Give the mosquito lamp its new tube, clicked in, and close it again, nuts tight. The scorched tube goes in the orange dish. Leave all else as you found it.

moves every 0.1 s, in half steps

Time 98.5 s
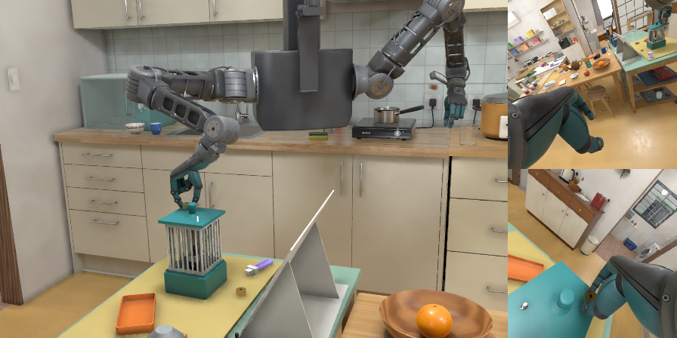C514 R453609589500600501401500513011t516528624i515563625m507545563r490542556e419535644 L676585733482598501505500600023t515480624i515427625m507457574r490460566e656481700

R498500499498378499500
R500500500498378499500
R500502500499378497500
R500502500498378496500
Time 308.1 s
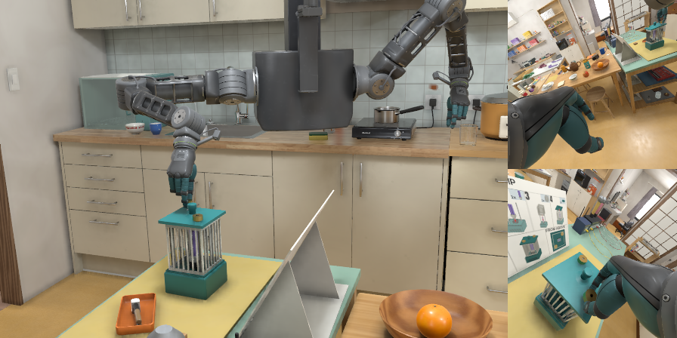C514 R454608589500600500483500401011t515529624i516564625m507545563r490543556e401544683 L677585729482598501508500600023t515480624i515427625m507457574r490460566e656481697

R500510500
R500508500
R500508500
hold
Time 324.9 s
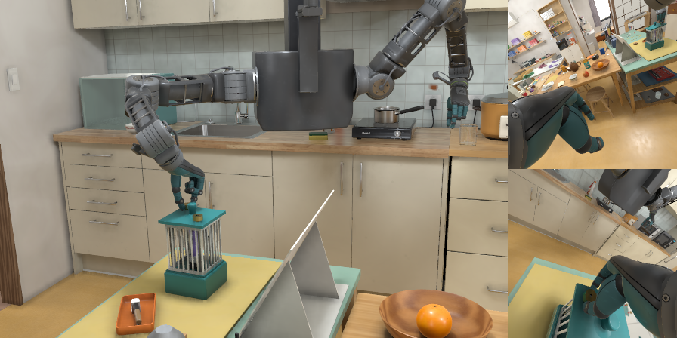C514 R453610589499600500573500568011t515529624i515564625m507545563r490542556e417542649 L677585729482598501508500600023t515480624i515427625m507457574r490460566e656481698

R498500499498622499500
R498500499499622497500
R498500499501622498500
R500500500500616500500
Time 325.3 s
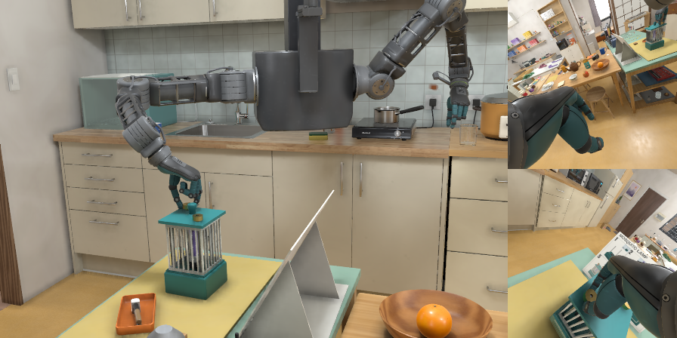C514 R453610589499600502599501489011t515529624i515564626m507545563r490542556e406543667 L677585729482598501508500600023t515480624i515427625m507457574r490460566e656481698

R500500500497608501500
R500500500498592499500
R500498500497556498500
hold
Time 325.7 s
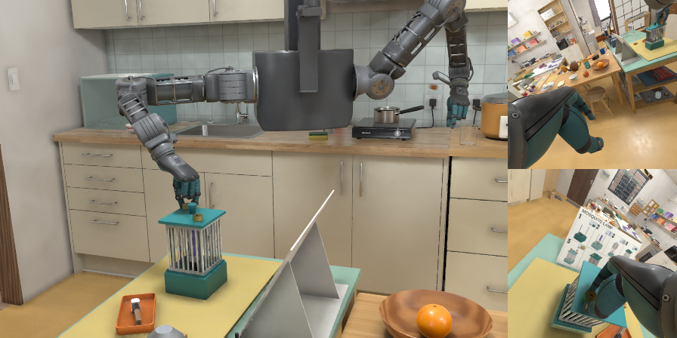C514 R453610589500600500580500441011t515528624i515564625m507545563r490542556e401544681 L677585729482598501508500600023t515480624i515427625m507457574r490460566e656481698

hold
R501500498500500500500t501511497r500501500
R500498500t501505499i501494499
R500496500t500499500i500501500r500499500
R500490500t500498500i500503500r500499500
R500484500500494500500t500496500i500504500
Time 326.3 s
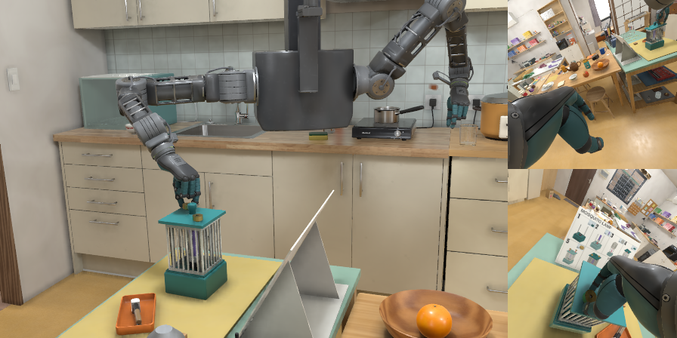C514 R453609589500600500580500440014t515526625i515566626m507545563r490542556e401544682 L678585729482598501508500600023t515480624i515427625m507457574r490460566e656481697

R498484499500462500500t500496500i500505500m500499503r500499503
R498488499500426500500t500497500m500499507r500499505
R501492498500402500500t500499500m499498507r500499505
R501494498501388498500m499500506r500499506e533488405 Le500500500
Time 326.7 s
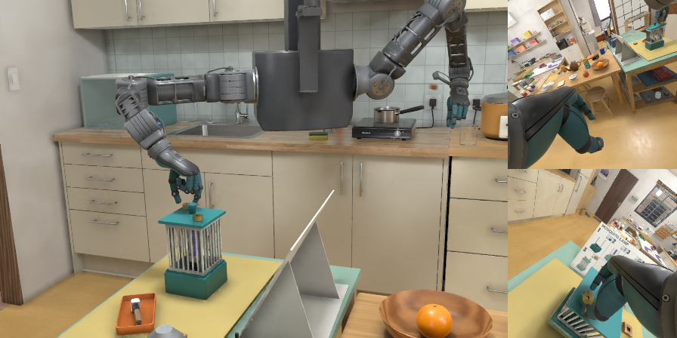C514 R453607589500600500598500480019t515523624i515570626m507543569r490541560e404544673 L677585729482598501508500600023t515480624i515427625m507457574r490460566e656481697

R503496499501382498500m499500504r500499505
R501496498498378499500m500500502
R500502500500378500500m500500502r500500502
R500502500502378501500e560488415
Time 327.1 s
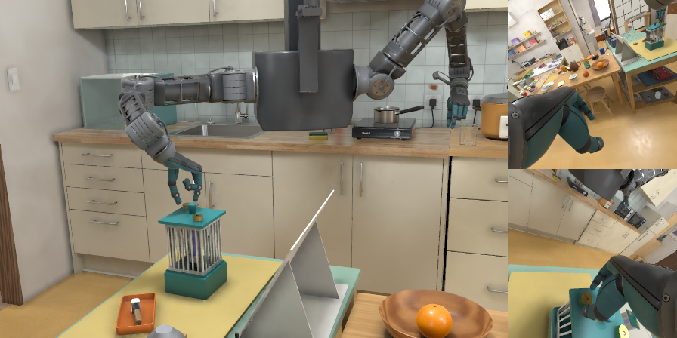C514 R453606589501600499579500561019t515523624i516571626m506543573r490540565e413542654 L677585729482598501508500600023t515480624i515427625m507457574r490460566e656481697

R500502500502378501500
R500502500499378502500
R500504500499378502500
R500502500499378502500e533470468
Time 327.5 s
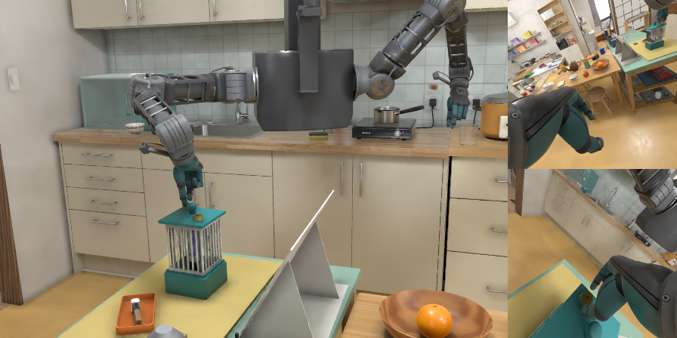C514 R453606589501600500505500600019t515523624i516571626m506543574r490540566e423540642 L677585729482598501508500600023t515480624i515427625m507457574r490460566e656481697

R498502499499380502500
R496500500499380502500
R499502502499378502500
R499502502499378502500e480482523
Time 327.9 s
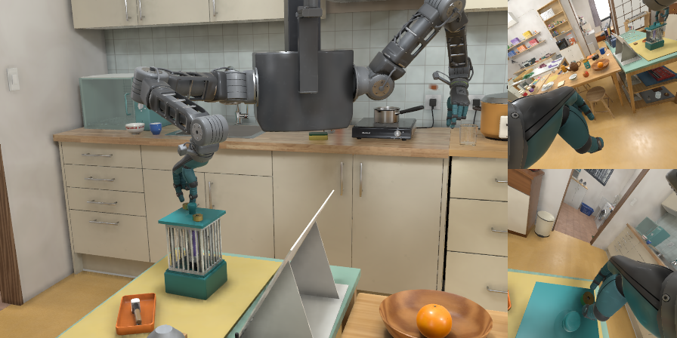C514 R453607588501600500427501569019t515523624i516571626m506543574r490540566e424535641 L678585729482598501508500600023t515480624i515427625m507457574r490460566e656481697

R500502500500380500500
R498500499500380500500
R499502502500380500500
R499502502500380500500
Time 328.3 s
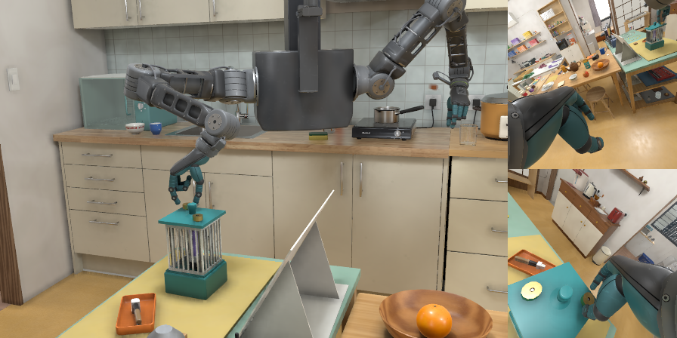C514 R453607588500600500401500489019t515523624i516571626m506543574r490540566e416534651 L678585729482598501508500600023t515480624i515427625m507457574r490460566e656481698

R500502500499380497500
R498504499499378497500
R498508499499382497500
R499512502499388497500
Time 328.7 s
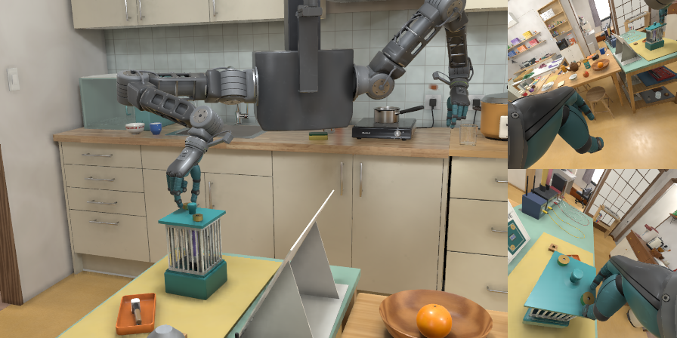C514 R453608588500600501443501418019t515523624i516571626m506543574r490540566e404540671 L677585729482598501508500600023t515480624i515427625m507457574r490460566e656481698

R498510499499406497500
R497506498497446498500
R497502498
hold
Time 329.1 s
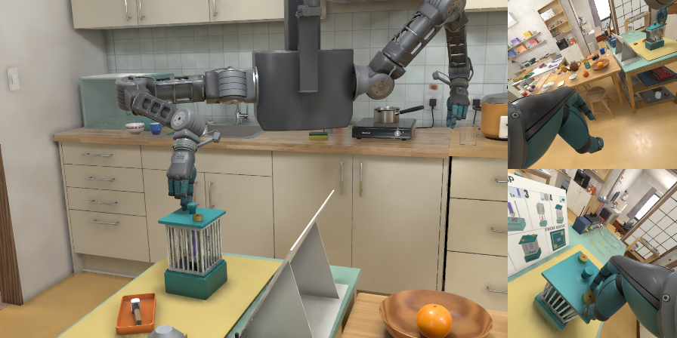C514 R453609588500600500483500401019t515523624i516571626m506543574r490540566e401544683 L677585729482598501508500600023t515480624i515427625m507457574r490460566e656481698

R500500500501500498500
hold
R500500500500500500500
R500500500
hold
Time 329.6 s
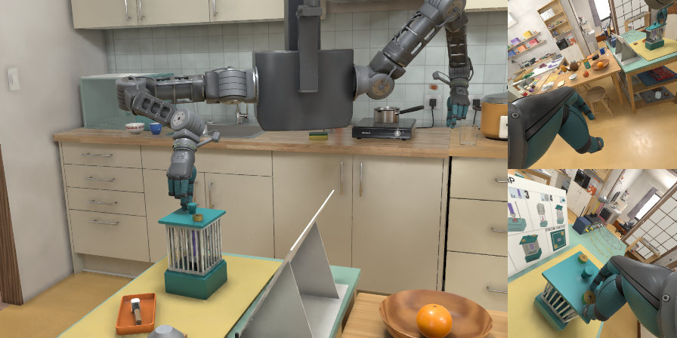C514 R453609588500600500484500401019t515523624i516571626m506543574r490540566e401544683 L677585729482598501508500600023t515480624i515427625m507457574r490460566e656481698

Rt500505500i499494500
R500504500
R502506501t500505500i500494500
R502506501t500499500i501493500
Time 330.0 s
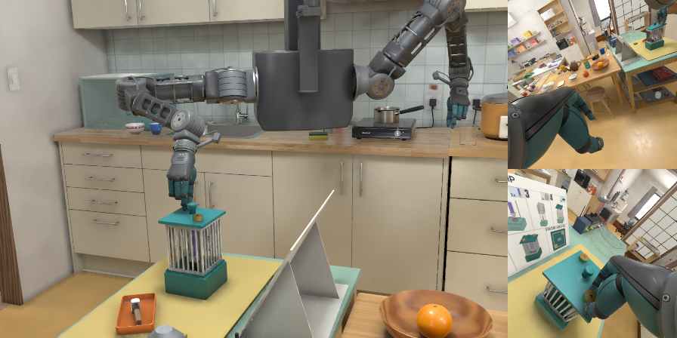C514 R453610589500600500483500401013t515526625i515566626m506543574r490540566e401544683 L677585729482598501508500600023t515480624i515427625m507457574r490460566e656481698

R500502500t500499500i501493500
Rt501506498i501494498
R501502503500512500500t501512497i501492497m500501498r500500498
R501502503502550501500t501515497i501489496m500500497r500500497
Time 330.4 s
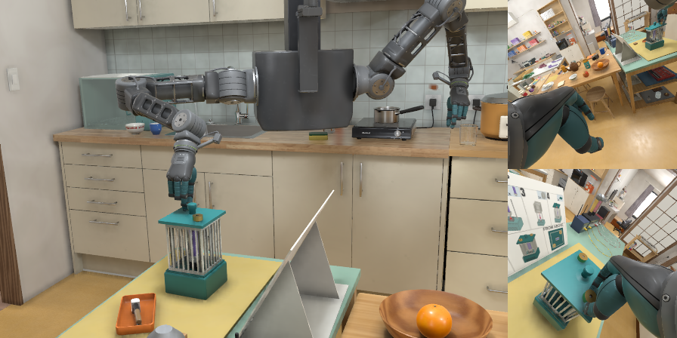C514 R453610589500600500477500403011t515528624i515564626m506544573r490540565e401544682 L677585729482598501508500600023t515480624i515427625m507457574r490460566e656481698

R502502501502586501500t500511498i501489497m500500497
R500500500501608503500i501488496m500500497r500500497
R500500500499618502500t503512497i502487496m500500497r500500497
R500502500501622503500m500500497
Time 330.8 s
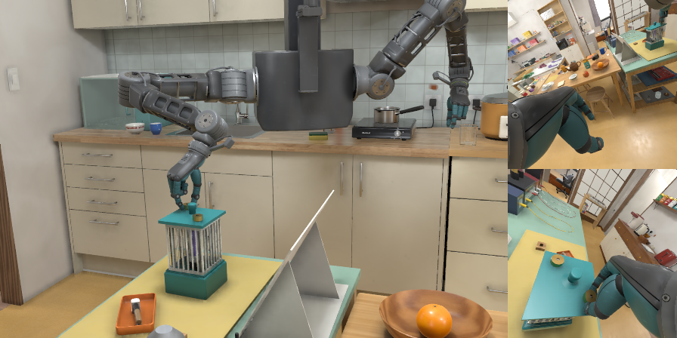C514 R453610589501600500416501446011t514528624i515563625m506544569r490540561e407539664 L677585729482598501508500600023t515480624i515427625m507457574r490460566e656481697

R500500500501622503500t504513496m500500497r500500497e561482397
R502500501501622503500m500500497
R502500501501622503500e553496429
R502500501502622501500m500500497r500501498e547498444
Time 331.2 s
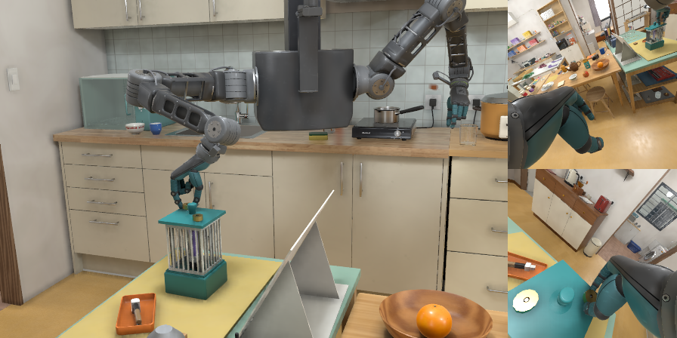C514 R453610589500600499404500529011t514528624i515563625m506544566r490540558e419538646 L677585729482598501508500600023t515480624i515427625m507457574r490460566e656481697

R500500500502622501500e544486454
R500500500502622501500
R500498500500622500500t503513497m500501499r500501499
R500500500500622500500e502514497
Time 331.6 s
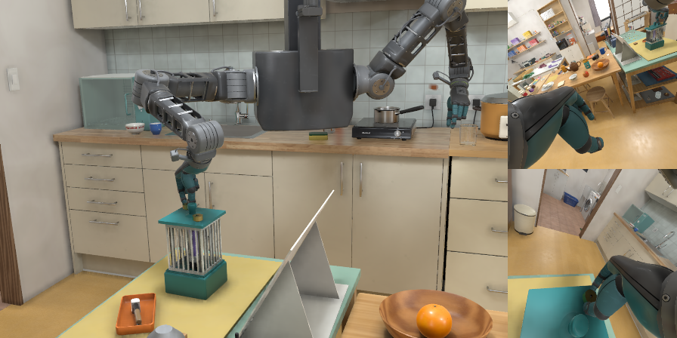C514 R453610589500600500460500592011t515528624i515563625m506544563r490542557e425538640 L678585729482598501508500600023t515480624i515427625m507457574r490460566e656481698

R500500500500622500500
R501498498500620500500r500501499
R500500500500620500500
R500500500500622500500
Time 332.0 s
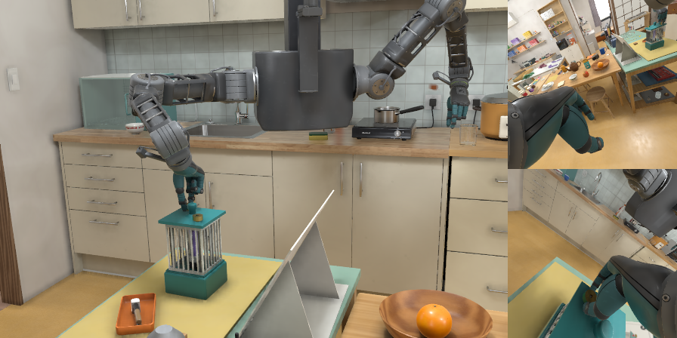C514 R453610589499600500544500590011t515528624i515563625m506545563r490543556e421540644 L677585729482598501508500600023t515480624i515427625m507457574r490460566e656481698

R500500500500622500500
R498500499500622500500
R498500499498622499500
R497500501498622499500
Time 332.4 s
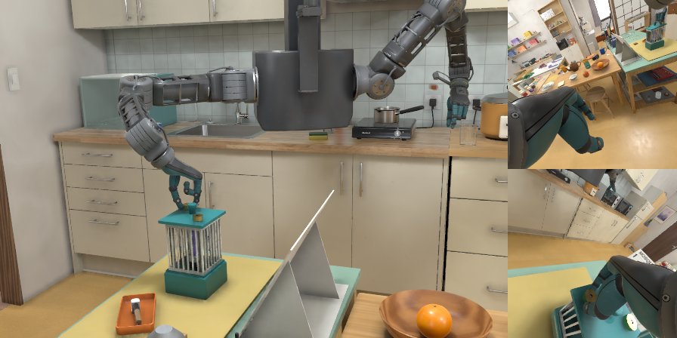C514 R454610589499600501597501525011t515528624i515563625m506545563r490543556e410542659 L678585729482598501508500600023t515480624i515427625m507457574r490460566e656481698

R499500502498620499500
R499500502498612499500
R499500502497604501500
R500500500497580501500
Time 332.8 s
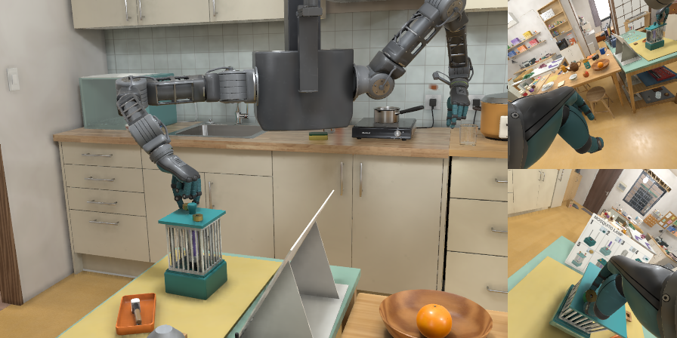C514 R453610589500600501586501450011t514528624i515564625m506545563r490543556e402544678 L678585729482598501508500600023t515480624i515427625m507457574r490460566e656481698

R500498500498542499500
R500498500498514499500
hold
hold
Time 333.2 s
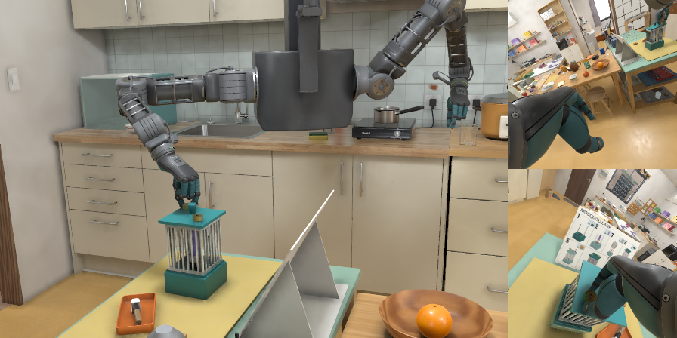C514 R453610589500600500580500440011t514528624i515564625m506545563r490543556e401544682 L677585729482598501508500600023t515480624i515427625m507457574r490460566e656481698

hold
Rt502507499i501493498
R499496502t500501500i500499500
R499490502t500498500i500502500
R499484502500494500500t500496500i500504500
R498484499500462500500t500495500i500504500
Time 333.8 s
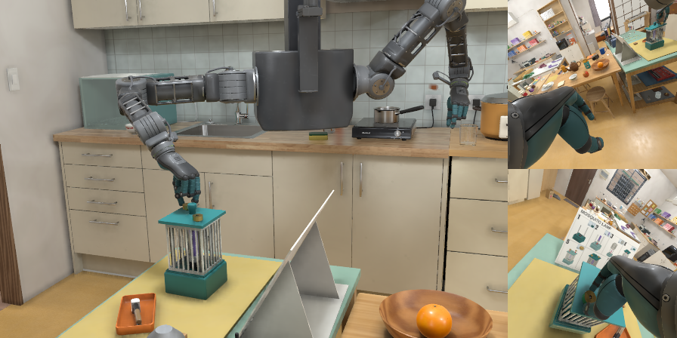C514 R453609589500600500581500441015t514526624i515567626m506545563r490543556e401544682 L678585729482598501508500600023t515480624i515427625m507457574r490460566e656481698

R498488499500430500500t500498500i500503500
R502492497500406500500i500502500m500499504r500499504e522486424 Le499500502
R501494498500392500500t501500500m500498507r500499505
R501494498500382500500m500498507r500499506
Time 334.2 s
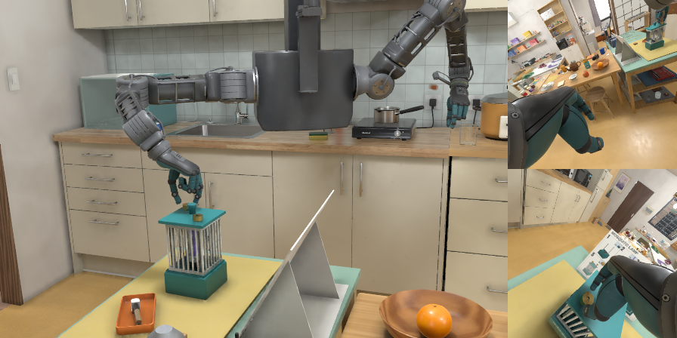C514 R453607589500600500600500498018t514524624i515570626m506543567r490542559e405542669 L677585729482598501508500600023t515480624i515427625m507457574r490460566e656481698

R500498500500378500500m500500506r500499505
R503500499500378500500m500501504r500499505
R500502500502378501500m500500502r500499504e559492412
R500502500502378501500m500500502
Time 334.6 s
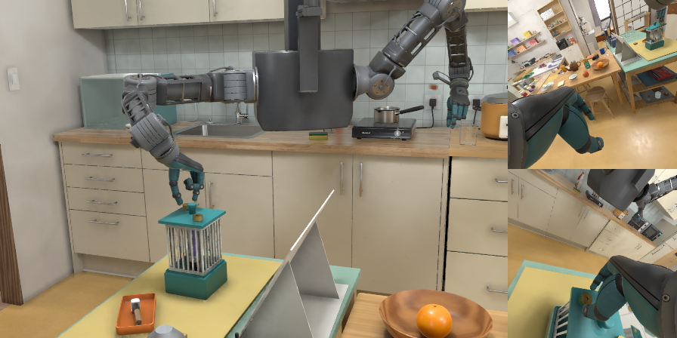C514 R453606589501600500566500575018t515524624i515570626m506543573r490541565e416541650 L677585729482598501508500600023t515480624i515427625m507457574r490460566e656481698

R500502500499378502500
R500504500499378502500m500501501e540488456
R500504500501378503500e533474468
R498502499501378503500e523464481
